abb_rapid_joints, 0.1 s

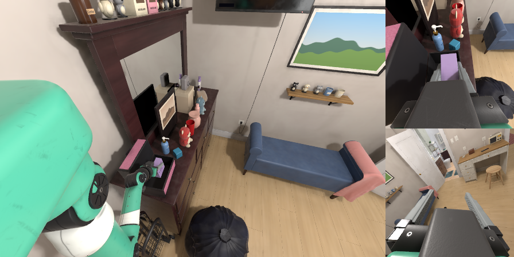R joints 0 -29 135 -1 -32 34, 353 -200 379, 96 0 -27, -15 -84 -52, 80. L joints 94 -16 111 21 -48 -27, 40 565 223, 21 74 -64, 96 -28 0, 34. Torso joints 632. Base. Head 86 43. Camera 206 83 938, 5 73 -68, 100 -7 0
T_ROB_R: MoveAbsJ [-0.3,-28.6,135.3,-0.9,-32.4,33.8], vmax, fine, tool0;
T_ROB_R: g_MoveTo 80.0;
T_ROB_L: MoveAbsJ [93.8,-15.8,110.9,20.6,-48.3,-26.9], vmax, fine, tool0;
T_ROB_L: g_MoveTo 33.8;
Set_torso [631.6];
Set_base [0.0,0.0,0.0];
Set_head [85.9,42.9];

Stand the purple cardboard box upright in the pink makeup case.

T_ROB_R: MoveAbsJ [-0.3,-28.6,135.3,-0.8,-32.4,33.8], vmax, fine, tool0;
T_ROB_L: MoveAbsJ [94.1,-17.3,111.9,21.1,-48.0,-27.6], vmax, fine, tool0;
T_ROB_L: g_MoveTo 0.0;
Set_base [0.1,0.2,0.0];
